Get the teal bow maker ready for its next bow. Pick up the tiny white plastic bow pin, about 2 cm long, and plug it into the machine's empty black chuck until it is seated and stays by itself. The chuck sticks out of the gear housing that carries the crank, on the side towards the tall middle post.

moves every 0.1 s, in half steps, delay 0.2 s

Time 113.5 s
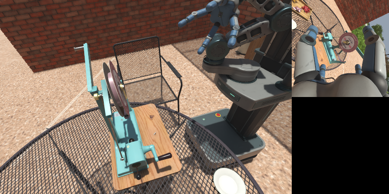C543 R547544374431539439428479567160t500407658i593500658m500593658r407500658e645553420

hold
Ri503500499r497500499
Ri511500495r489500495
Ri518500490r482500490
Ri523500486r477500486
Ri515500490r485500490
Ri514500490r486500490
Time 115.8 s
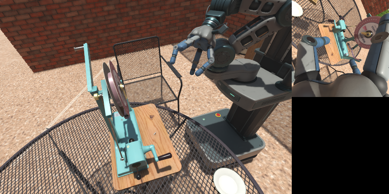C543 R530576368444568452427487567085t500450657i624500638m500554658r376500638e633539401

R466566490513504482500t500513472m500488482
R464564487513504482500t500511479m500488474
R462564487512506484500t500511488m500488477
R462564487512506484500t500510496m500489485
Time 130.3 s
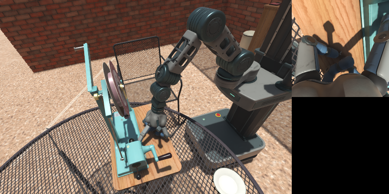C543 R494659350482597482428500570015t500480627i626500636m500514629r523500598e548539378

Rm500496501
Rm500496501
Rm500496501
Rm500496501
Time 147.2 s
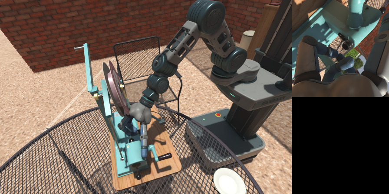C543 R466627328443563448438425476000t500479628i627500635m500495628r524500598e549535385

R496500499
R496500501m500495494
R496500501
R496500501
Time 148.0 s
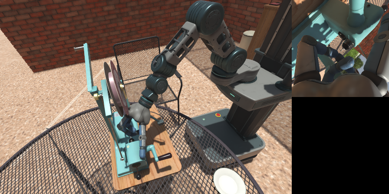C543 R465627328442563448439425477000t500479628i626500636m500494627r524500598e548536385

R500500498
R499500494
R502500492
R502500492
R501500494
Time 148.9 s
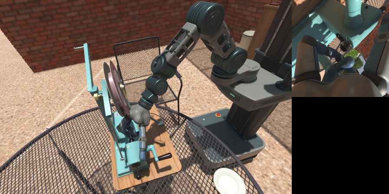C543 R465627326443563448439425476000t500479628i626500636m500492625r524500598e548536383

R504500493
R504500493
R504500491
Rm500495494
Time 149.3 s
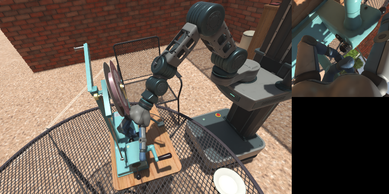C543 R465627325443563448439425476000t500479628i626500636m500491625r524500598e548536383

hold
Rm500495493
R504500493
hold
hold
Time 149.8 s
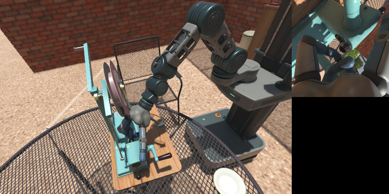C543 R465627325443563448439425476000t500478628i626500636m500491625r524500598e548536383

R501500496
R500500500
R501500504
R500500508
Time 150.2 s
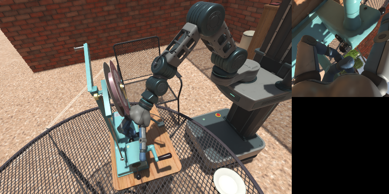C543 R465627325443563448439425476000t500478628i626500636m500491625r524500598e548536383

R498500510
R498500510
R499500506
R499500504
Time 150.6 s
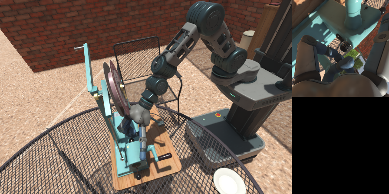C543 R465627327443563448438425476000t500478628i626500636m500491625r524500598e548536384

hold
hold
hold
hold
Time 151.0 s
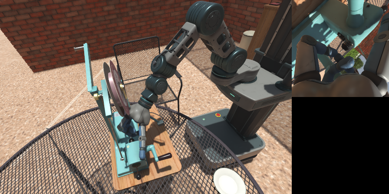C543 R465627327443563448438425476000t500477629i626500636m500491625r524500598e548536384

R512498509
R528496519
R551492527
R569490529
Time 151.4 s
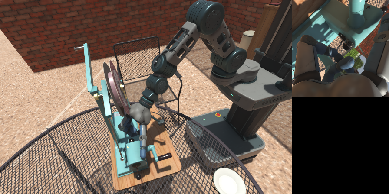C543 R468627329443563448439425476000t500477629i626500636m500491625r524500598e550534386

R577488531
R575488531
R560492525
R543494517
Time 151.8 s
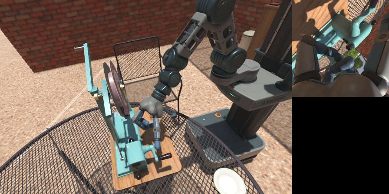C543 R483624336442563448439425477000t500477629i626500636m500491625r524500598e559527390

R520498509
hold
R500500500
hold
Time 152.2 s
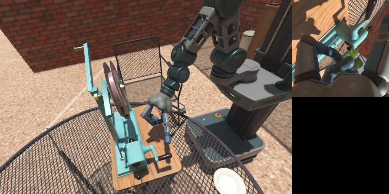C543 R488624338443563448439425476000t500477629i626500636m500491625r524500598e563525391

R502500500t500505498i498500502m500508499r486500532
R509496504t500493498m500534503r419500566
R523488508t500483511i498500502m500534511r356500538
R540480514t500474526m500541522r368500521
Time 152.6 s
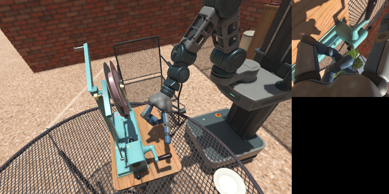C543 R490623338443563448438425476022t500475628i625500637m500516635r499500643e564524392

R550476516t500465527m500541524r411500480
R540480512t500465516m500550518
R525488508t500463505m500546506r486500490
R517492506t500472502m500537501r493500494
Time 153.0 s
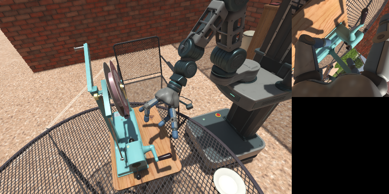C543 R498619341442563448439425477099t500438657i624500638m500556656r383500644e574521395

R517492506
R516492504t500490499e526496488
R514494503500500498500e531498466
R519492505e539500460
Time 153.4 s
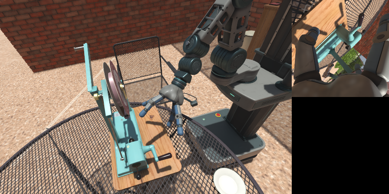C543 R501617342443563448438425477160t500410658i624500638m500593657r376500638e579520395

R525488508e543500465
R522488510e537498476
Re519498488
R501498504
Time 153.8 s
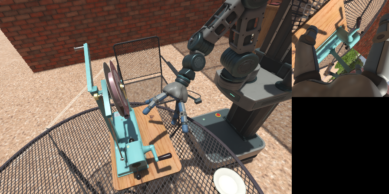C543 R506615343443564448438425476160t500407657i624500638m500593657r376500638e587520388

hold
R500500500500500502500
R500500500
hold
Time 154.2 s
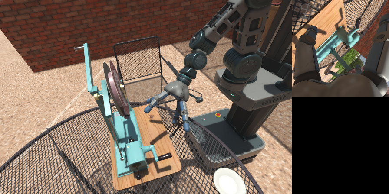C543 R507615343443563448439425476160t500407657i624500638m500593657r376500638e587520388

hold
hold
hold
hold
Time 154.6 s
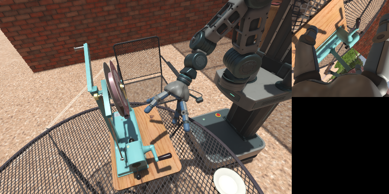C543 R507615344443563448439425476160t500407657i624500638m500593657r376500638e587520388

hold
hold
hold
hold
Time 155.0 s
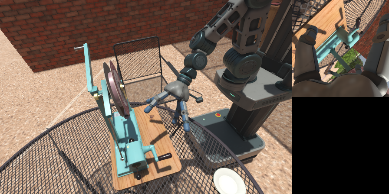C543 R506615344443563448439425476160t500407657i624500638m500593657r376500638e587520388

done
